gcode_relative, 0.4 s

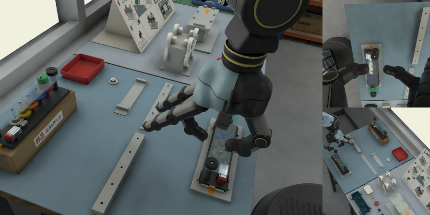R 557 220 116, 0 0 -100, 99 -14 0, 33, tips 0 -29 158, 30 125 157, 0 27 160, -30 125 156. Camera 595 589 502, 15 -74 -66, -96 -26 8

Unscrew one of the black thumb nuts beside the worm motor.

G91 G1 X-2.2 Y6.0 Z-33.9 A0.0 B0.1 C-29.4 S33.1
